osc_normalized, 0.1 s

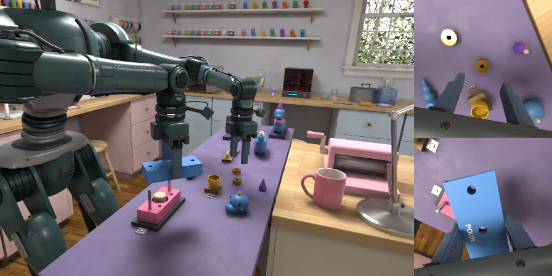R 445 -89 942, 1 0 -100, 69 -72 0, 56. L 546 175 896, 0 0 -100, 70 -71 0, 54. Base. Camera 732 -670 1212, -31 90 -29, 94 34 3

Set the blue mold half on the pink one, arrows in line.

[-0.055, 0.027, 0.017, 0.000, -0.002, 0.259, 0.17, 0.000, 0.000, 0.000, 0.000, 0.000, 0.000, 0.02, 0.000, 0.000, 0.000]
